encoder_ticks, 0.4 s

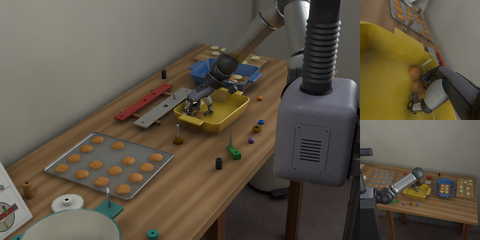R joints 160 54 -28 105 18 -20 -98, 421 -383 4, 1 0 -100, 90 45 0, 18, tips 13 17 91, 14 60 92, 6 37 57, -8 35 51. Torso joints 747. Base. Camera 17 1021 822, 27 -83 -49, -95 -30 -3
3873,2659,1726,3243,2255,1826,932,18,13,17,91,14,60,92,6,37,57,-8,35,51,747,0,0,2048

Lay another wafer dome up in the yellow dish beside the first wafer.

3872,2657,1729,3247,2256,1830,934,17,13,18,90,14,59,91,6,37,57,-8,35,51,747,0,0,2048
